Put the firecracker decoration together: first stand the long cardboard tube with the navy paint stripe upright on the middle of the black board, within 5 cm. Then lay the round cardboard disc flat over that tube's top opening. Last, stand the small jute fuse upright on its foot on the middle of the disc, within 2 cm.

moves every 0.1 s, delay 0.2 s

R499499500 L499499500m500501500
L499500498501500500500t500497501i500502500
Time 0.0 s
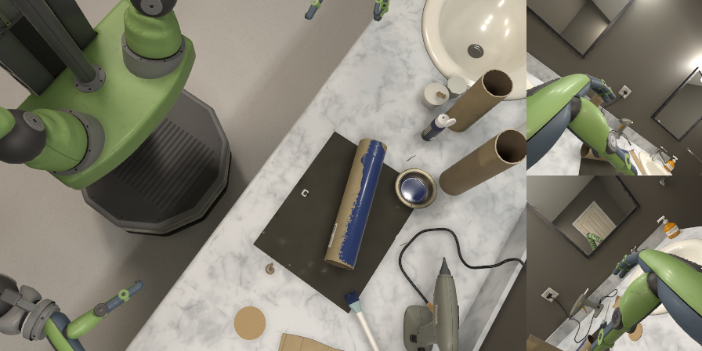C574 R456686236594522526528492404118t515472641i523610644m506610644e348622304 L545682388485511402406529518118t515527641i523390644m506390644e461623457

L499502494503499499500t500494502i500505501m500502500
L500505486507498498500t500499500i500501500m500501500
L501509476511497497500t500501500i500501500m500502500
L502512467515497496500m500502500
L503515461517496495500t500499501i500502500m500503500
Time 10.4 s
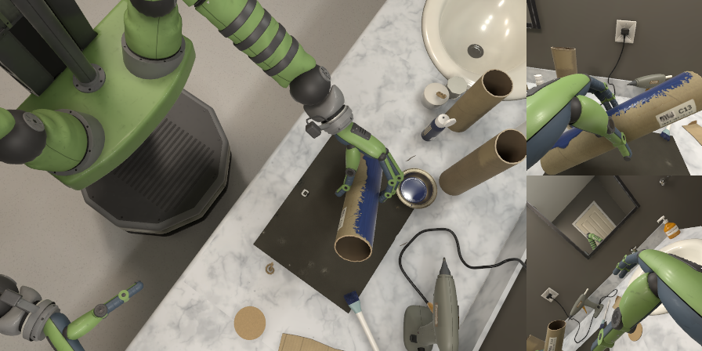C574 R456686236594522526528493404118t515472641i523610644m506610644e348622304 L556712301508573432404525515072t515505644i523418644m506417643e458629384

L497491502479501509500
L497494501478501509500
L497497501478501508500
L497502499479501508500
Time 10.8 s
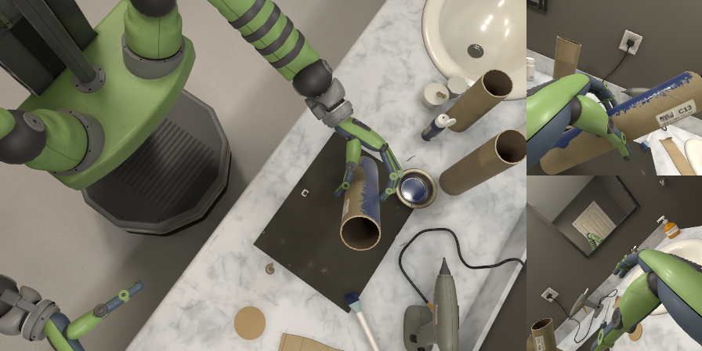C574 R456686236594522526528493404118t515472641i523610644m506610644e348622304 L555707300500553415402518511072t515505644i523418644m506417643e463629388

L496505499479502508500
L497507499479502509500
L497507500479501509500
L497507499481501508500
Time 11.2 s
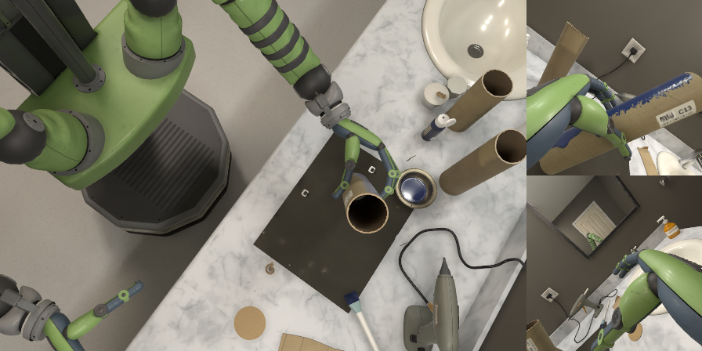C574 R456686236594522526528493404118t515472641i523610644m506610644e348622304 L553706299495528404401510508072t515505644i523418644m506417643e470632387

L496506499483501507500
L497505499487501505500
L498503500491500503500
hold
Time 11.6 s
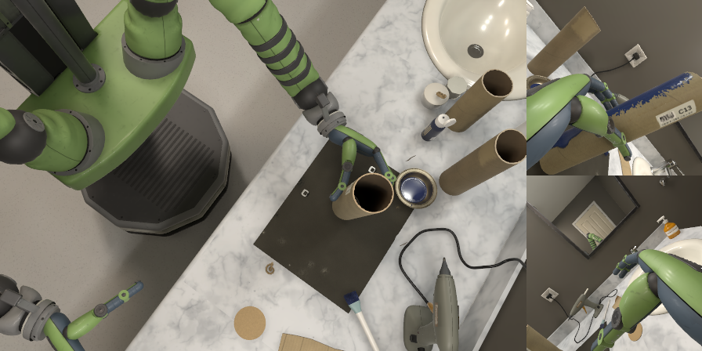C574 R456686236594522526528493404118t515472641i523610644m506610644e348622304 L552708298492503400400502508072t515505644i523418644m506417643e477637383

L499499501498500501500
hold
hold
hold
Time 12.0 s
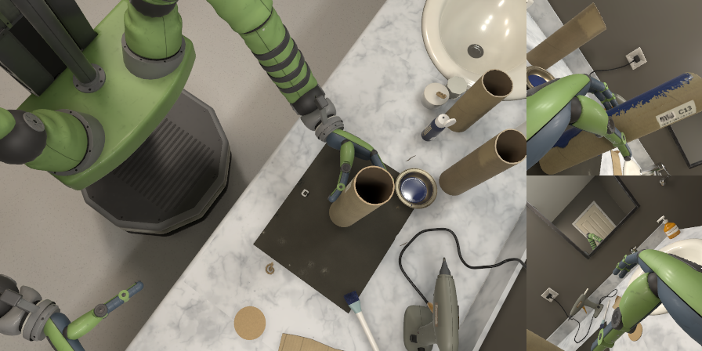C574 R456686236594522526528493404118t515472641i523610644m506610644e348622304 L552708298492495400400500508072t515505644i523418644m506417643e479640381

hold
hold
hold
L499499500
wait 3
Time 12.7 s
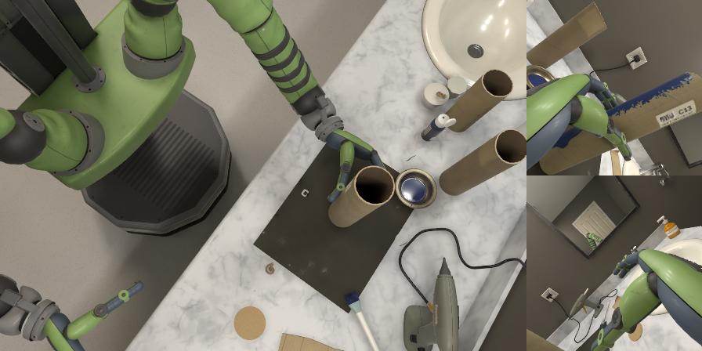C574 R456686236594522526528493404118t515472641i523610644m506610644e348622304 L552708298492495400400500508072t515505644i523418644m506417643e479640382

L500502502499500500500
L500506503498500500500
L501510503497500501500
L500511502497500501500
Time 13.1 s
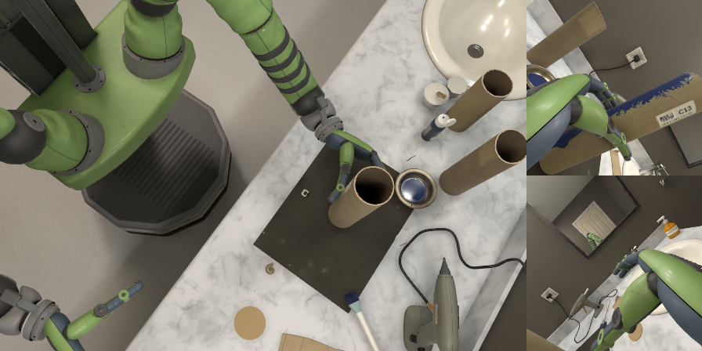C574 R456686236594522526528493404118t515472641i523610644m506610644e348622304 L552708298492494400400500508072t515505644i523418644m506417643e480640381

L500508502
L500505502t500493502m500504500
hold
L500501501
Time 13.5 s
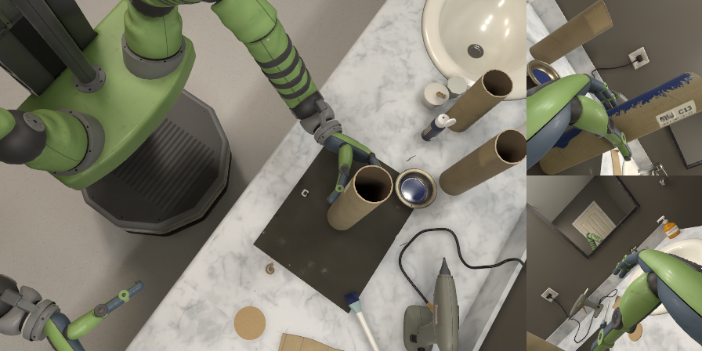C574 R456686236594522526528493404118t515472641i523610644m506610644e348622304 L552712298492491401400499508072t515505644i523418644m506417643e482643379

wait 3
L500498501t500497501i500503500m500502500
Lt499500500i499500500m500501500
L499497501t500501500i500499500m500499500
L499498502t500502502i500498500m500498500
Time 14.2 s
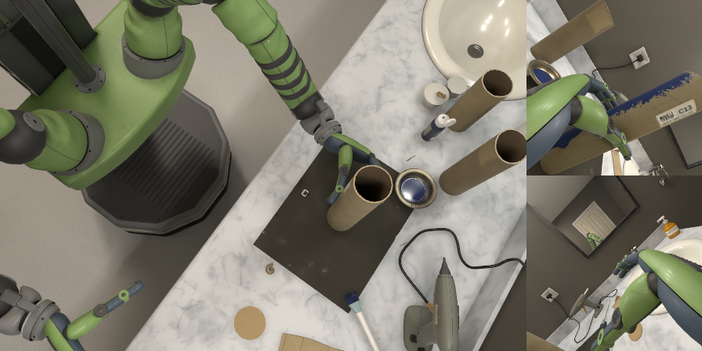C574 R456686236594522526528493404118t515472641i523610644m506610644e348622304 L552713298492491401400499508072t515504645i523418644m506417644e482643378

L500498504t500502502i500498500m500497500
L500500508t501498500i500497500m500497500
L501500516t500508498i500489500m500490500
L502501524t501506498m500490500
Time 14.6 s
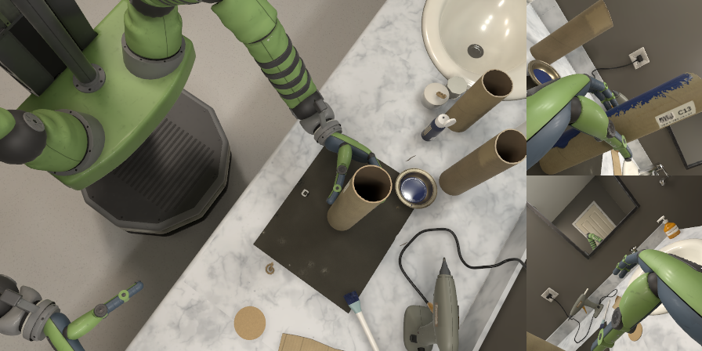C574 R456686236594522526528493404118t515472641i523610644m506610644e348622304 L552712298492491401400499508076t515506647i523416644m506415644e482643379

L502502535t500503499
L501503543t500503500
L497503549t499503500
L493502553
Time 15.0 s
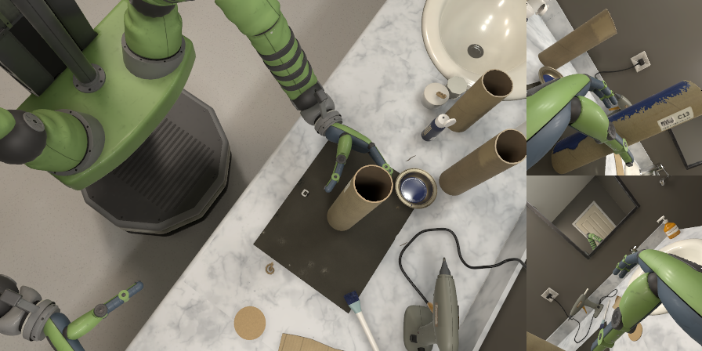C574 R456686236594522526528493404118t515472641i523610644m506610644e348622304 L553713306492491401400499508092t515512645i523405644m506405644e484642382

L488502556t500501500
L485502557e506492523
L485502553e505494521
L486501546
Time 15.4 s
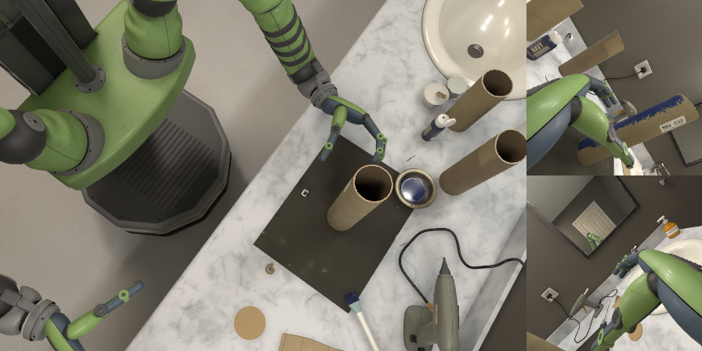C574 R456686236594522526528493404118t515472641i523610644m506610644e348622304 L551714322492491401400499508095t515514645i523405644m506404644e487639391

L489500534
L492500523
L496500512
hold
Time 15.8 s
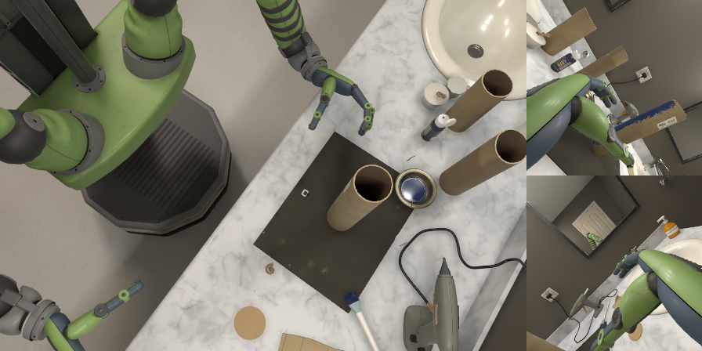C574 R456686236594522526528493404118t515472641i523610644m506610644e348622304 L546715340492491401400499508094t515514645i523405644m506404644e488636398

hold
hold
R499498501 L499498501
R499494501e500495500 L499494501e501496499
R499488501e500489499 L499488501e501490498
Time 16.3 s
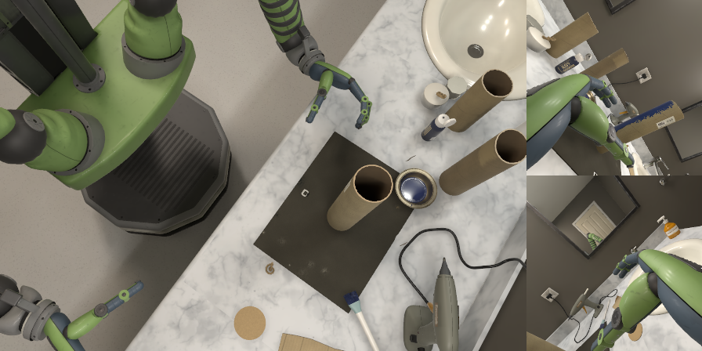C574 R456686236594522526528493404118t515472641i523610644m506610644e348622304 L544715344492491401400499508094t515514645i523405644m506404644e488636400

R499482501e501482499 L500482501e501484498
R499477501e501478500 L500477501e500479499
R500472501e499476502 L500472501e498474502
R499469501e498475502 L499469501e497472504
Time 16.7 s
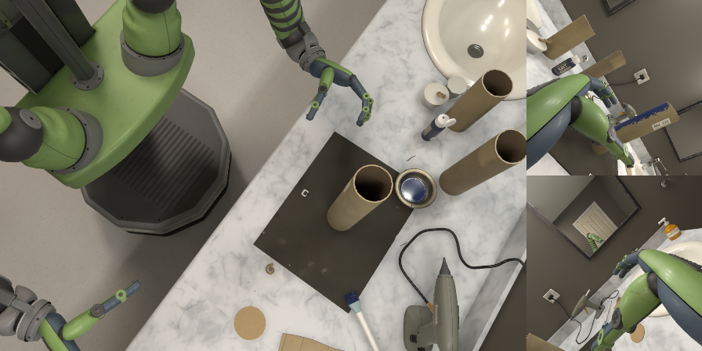C574 R456682236594522526528493404118t515472641i523610644m506610644e347619304 L544710344492491401400499508094t515514645i523405644m506404644e488633400

R500470501e499475501 L499470501e498473503
R499473501e500475500 L499473501e500475501
R499474501e501475500 L500474501e501476500
R499474501e500475500 L500474501e501476500
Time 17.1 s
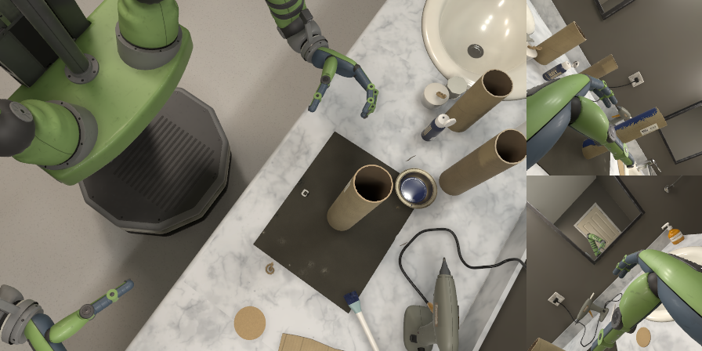C574 R456671236594522526528492404118t515472641i523610644m506610644e347610305 L544700344492491401400499508094t515514645i523405644m506404644e487623401

R499473501e500475500 L499474501e501475500
R500473501e500475499 L499474501e501475500
R499475501e501475499 L499475501e502476498
R499475501e501475499 L500475501e501476498
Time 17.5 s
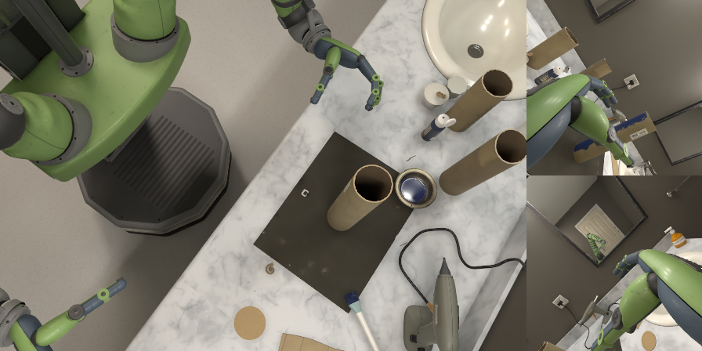C574 R456662236594522526528493404118t515472641i523610644m506610644e347601305 L544691344492491401400499508094t515514645i523405644m506404644e487613401

R499475501e501475499 L500474501e501476499
R499474501e501475499 L499474501e501476499
R499473501e500475500 L499473501e500475500
R499474501e500475499 L499475501e501476499
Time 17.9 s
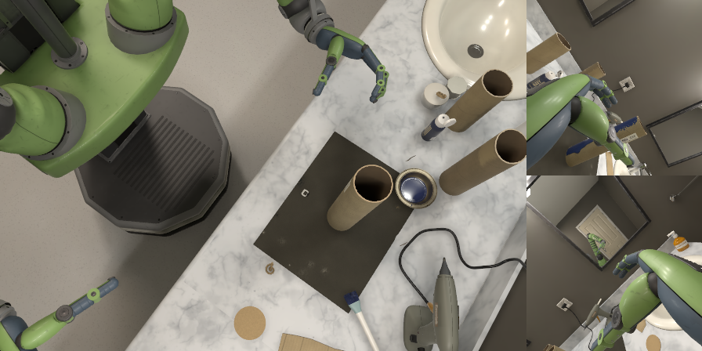C574 R456654236594522526528493404118t515472641i523610644m506610644e347592305 L544683344492491401400499508094t515514645i523405644m506404644e487604401

R500473501e500475500 L499473501e500475500
R500475501e501475499 L499475501e501476499
R500475502e501475499 L499475501e501476499
R499476501e501475499 L500476501e502477498
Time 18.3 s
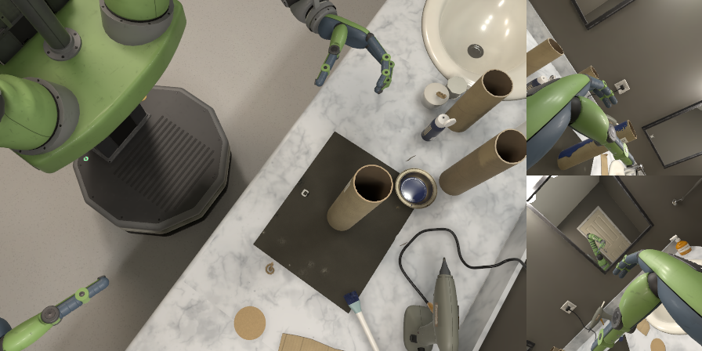C574 R456645236594522526528493404118t515472641i523610644m506610644e347582305 L544673344492491401400499508094t515514645i523405644m506404644e487595401

R499478501e502475497 L500478501e504479496
R499484501e503479496 L499483501e505484495
R499490501e502487497 L499490501e504491496
hold
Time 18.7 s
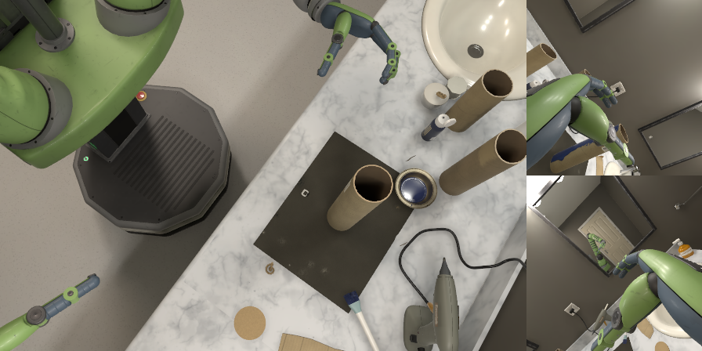C574 R456635236594522526528492404118t515472641i523610644m506610644e347573305 L544664344492491401400499508094t515514645i523405644m506404644e488586401

hold
hold
R502503502500500501500t500504502i500495500m500495500
R506510501499500503500i500498500m500499500
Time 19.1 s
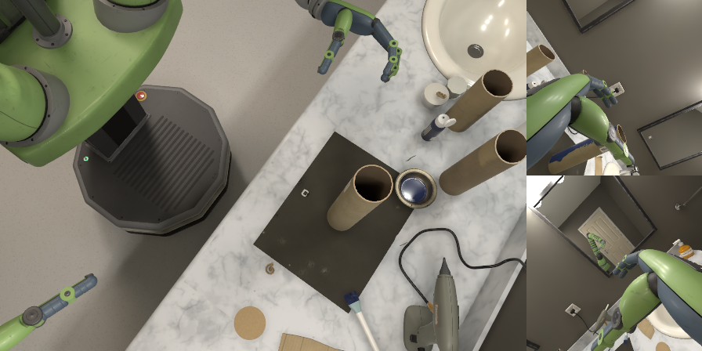C574 R456634236594522526528493404118t515472641i523610644m506610644e348570304 L544663344492491401400499508094t515514645i523405644m506404644e489584399

R512522501499501507500t500501500i500499500m500499500
R517532501498502510500t500504501i500495500m500495500
R523543501498502513500t500507501i500489500m500488500
R527549501497502515500t500509502i500488500m500488500
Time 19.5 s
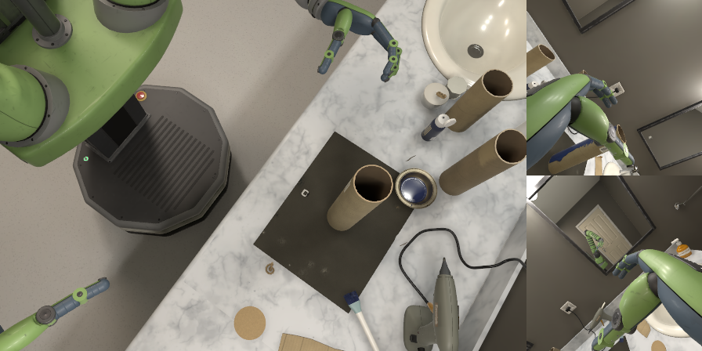C574 R459640236593527525528493404117t515476642i523608644m506608644e349570302 L544662344492491401400499508094t515514645i523405644m506404644e488584400

R529553500497502516500t500508502i500489500m500488500
R529554501497503516500t500510500i500494500m500494500
R529554501498503516500i500495500m500495500
R529554501498503516500t500505499i500493500m500493500
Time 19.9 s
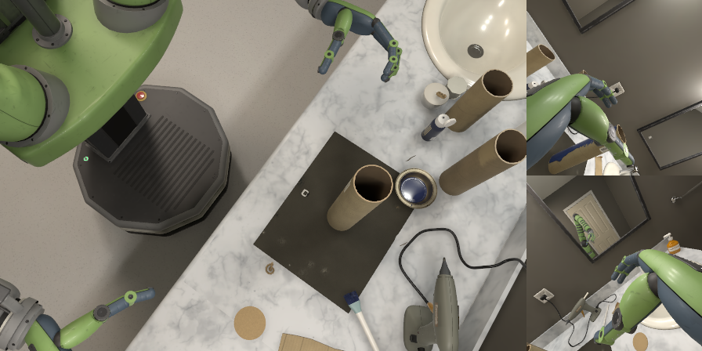C574 R469659235587544522526495404092t515486644i523593644m506593644e358572293 L544662344492491401400499508094t515514645i523405644m506404644e488584400

R529554501497502516500t499506501i500489500m500489500
R530554501497502517500i500494500m500494500
R530554501497502517500t500508499i500495500m500495500
R530554500497503516500t500506500i500493500m500493500
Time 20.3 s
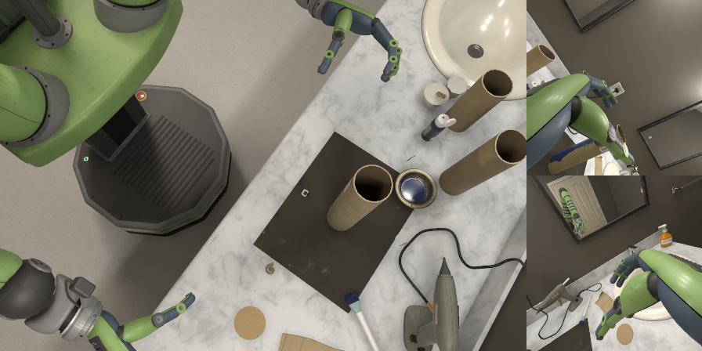C574 R479680235577561518524497403075t515493645i523583644m506583644e372577282 L544662344492491401400499508094t515514645i523405644m506404644e488583400

R530554500497503516500t500509501i500488500m500488500
R530554500497503516500t500512502i500488500m500488500
R530554501497503516500t500512501i500494500m500494500e579525516
R530555500496503516500t500512501i500494500m500494500
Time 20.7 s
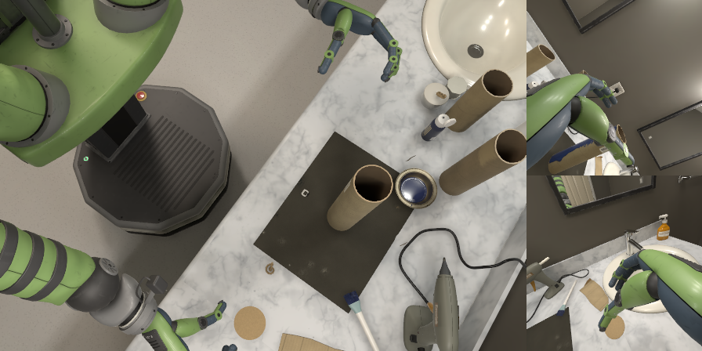C574 R490701235563576514522499402054t515503645i523573644m506573644e394583278 L544662344492491401400499508094t515514645i523405644m506404644e488583400

R531555501496503516500t500512500i500495500m500495500
R530554500497503516500t500505500i500495500m500495500
R528550500497502515500t500505500i500495500m500495500
R524543500497502513500t500503500i500497499m500498499
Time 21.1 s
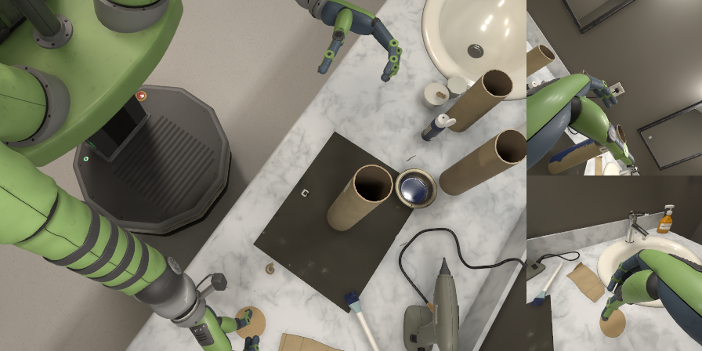C574 R500723235546588509519500402031t515519647i523565644m506565644e422594285 L544662344492491401400499508094t515514645i523405644m506404644e488583400

R518532500498502510500t500502500i500498500m500498500
R512521501498501506500t500503501i500498500m500499500
R505510500499501503500t499500500i500499500
Rt500499500m500499500
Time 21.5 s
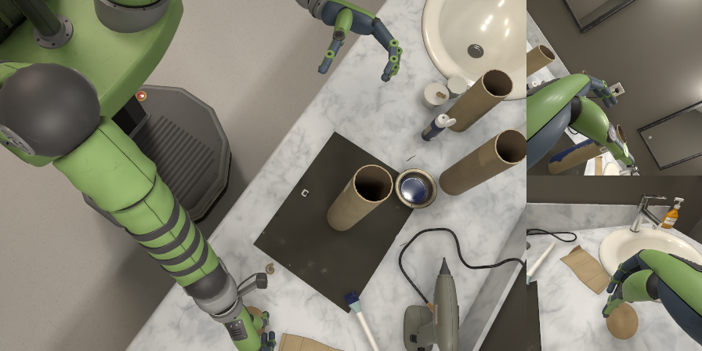C574 R507737234533594506517500401025t515522647i523561643m506562643e445609298 L545662344492491401400499508094t515514645i523405644m506404644e488583400

hold
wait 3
R498498501
hold
hold
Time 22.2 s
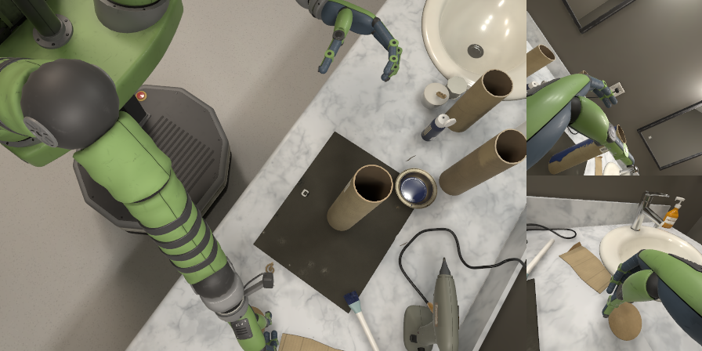C574 R509740234531595505516500401023t515522647i523560643m506560644e449612302 L544662344492491401400499508094t515514645i523405644m506404644e488583400

hold
R499504499
R500510499
R501516499
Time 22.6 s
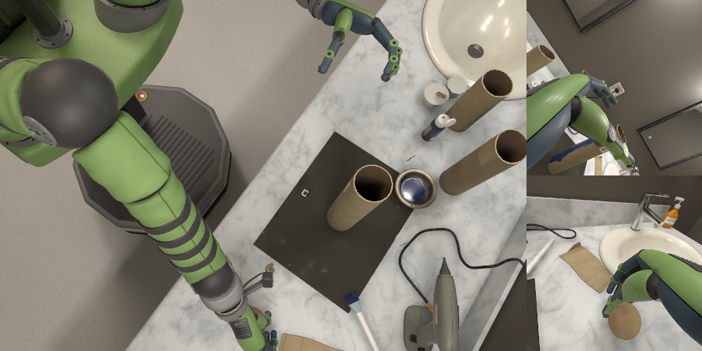C574 R508740234531595505516500401023t515522647i523560643m506560644e449612302 L544662344492491401400499508094t515514645i523405644m506404644e488583400

R502518499
R500515499
R496510500
R488504501
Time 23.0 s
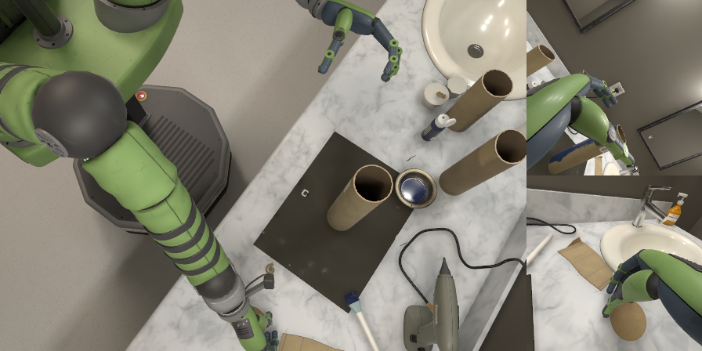C574 R509745234531595505516500401023t515522647i523560643m506560644e450616300 L544662344492491401400499508094t515514645i523405644m506404644e488583400

R480501502
R471501503
R465501503
R461501504m500501501
